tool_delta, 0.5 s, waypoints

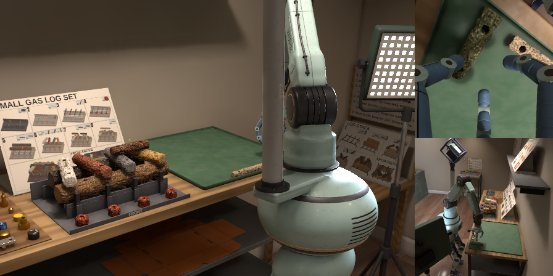R 260 558 1765, -1 100 -1, -74 -1 -67, 57, tips 0 -37 147, 31 18 146, -31 18 146. Base. Camera 636, 1 30 95, 100 -3 0

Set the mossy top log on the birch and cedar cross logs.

R503483520501500505501i500500500m500500500
